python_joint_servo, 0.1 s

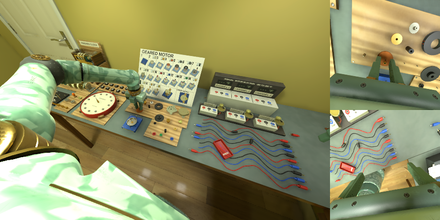R joints 97 57 -76 91 136 -129 80, 519 -355 232, 0 0 -100, 0 -100 0, 110. L joints 97 64 -113 91 110 -77 60, 479 415 26, 0 1 -100, 17 -98 0, 22. Torso joints 303. Base. Camera 148 39 529, 58 33 -74, 49 -87 0
right.servo_j([1.695, 0.990, -1.323, 1.581, 2.371, -2.255, 1.400])
right.gripper.move(0.110)
left.servo_j([1.687, 1.114, -1.981, 1.593, 1.914, -1.336, 1.041])
left.gripper.move(0.022)
torso.move(0.303)
base.move(0.000, 0.000, 0.000)

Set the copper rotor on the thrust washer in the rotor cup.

left.servo_j([1.686, 1.112, -1.981, 1.589, 1.915, -1.335, 1.039])
left.gripper.move(0.000)
